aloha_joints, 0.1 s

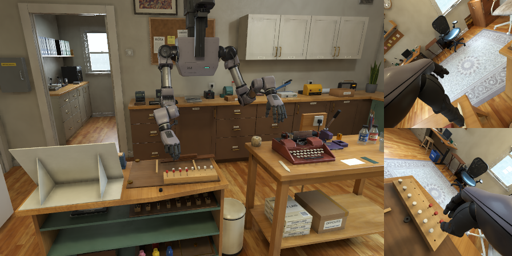R joints 23 1 75 16 -64 -24, 606 -242 987, 0 0 -100, 93 37 0, 18, tips 15 31 124, 22 64 126, 5 63 125, -11 40 66, -27 38 60. L joints 6 21 119 18 -86 10, 488 350 1125, 0 0 -100, -100 0 0, 96, tips 15 12 123, 26 -105 124, 5 -106 125, -16 -106 122, -40 -102 103. Torso joints 666. Base. Camera 1685 -349 1478, -94 17 -30, 18 98 -1
[0.100, 0.371, 2.073, 0.314, -1.497, 0.177, 1.00, 0.015, 0.012, 0.123, 0.026, -0.105, 0.124, 0.005, -0.106, 0.125, -0.016, -0.106, 0.122, -0.040, -0.102, 0.103, 0.405, 0.024, 1.307, 0.274, -1.118, -0.421, 0.18, 0.015, 0.031, 0.124, 0.022, 0.064, 0.126, 0.005, 0.063, 0.125, -0.011, 0.040, 0.066, -0.027, 0.038, 0.060, 0.666, 0.000, 0.000, 0.000]

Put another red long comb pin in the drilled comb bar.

[0.099, 0.372, 2.073, 0.317, -1.497, 0.178, 1.00, 0.015, 0.012, 0.123, 0.026, -0.105, 0.124, 0.005, -0.106, 0.125, -0.016, -0.106, 0.122, -0.040, -0.102, 0.103, 0.481, -0.046, 1.173, 0.263, -1.079, -0.523, 0.19, 0.015, 0.030, 0.124, 0.022, 0.063, 0.125, 0.005, 0.063, 0.125, -0.011, 0.040, 0.065, -0.027, 0.038, 0.059, 0.666, 0.000, 0.000, 0.000]
